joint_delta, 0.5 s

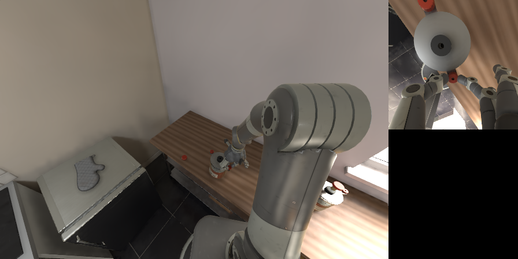R joints -16 17 -13 129 -4 40 48, 462 29 178, 0 0 -100, 49 -87 0, 18, tips 0 -22 175, 30 98 176, 0 19 177, -30 97 176. Torso joints 899. Base. Camera 21 171 883, 71 13 -69, 18 -98 0

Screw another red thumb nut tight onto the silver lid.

R507500503500498500479487t500503499i500500500m500495499r500500500 B500500500
